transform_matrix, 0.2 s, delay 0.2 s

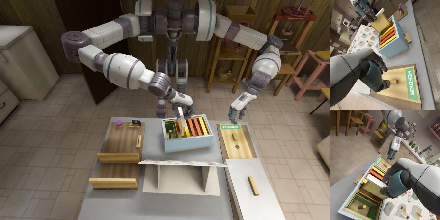R 615 25 242, 9 2 -100, -14 99 0, 14, tips 22 40 154, 31 75 156, 5 75 155. L 567 364 151, 22 14 -97, -47 88 2, 31, tips 21 -32 153, 30 -84 155, 6 -84 154. Base. Camera 1238 -70 954, -68 0 -73, 1 100 0
right matrix: -0.986 -0.135 0.093 0.615 -0.134 0.991 0.017 0.025 -0.094 0.004 -0.996 0.242; gripper: 0.014; thumb: 0.022 0.040 0.154; index: 0.031 0.075 0.156; middle: 0.005 0.075 0.155
left matrix: -0.852 -0.475 0.220 0.567 -0.454 0.880 0.139 0.364 -0.260 0.019 -0.966 0.151; gripper: 0.031; thumb: 0.021 -0.032 0.153; index: 0.030 -0.084 0.155; middle: 0.006 -0.084 0.154
base: 0.000 0.000 0.000

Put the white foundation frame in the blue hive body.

right matrix: -0.987 -0.148 0.064 0.615 -0.147 0.989 0.025 0.025 -0.067 0.015 -0.998 0.238; gripper: 0.000; thumb: 0.023 0.056 0.150; index: 0.030 0.067 0.154; middle: 0.006 0.068 0.152
left matrix: -0.852 -0.475 0.220 0.567 -0.454 0.880 0.139 0.364 -0.260 0.019 -0.965 0.151; thumb: 0.022 -0.032 0.153; index: 0.030 -0.083 0.155
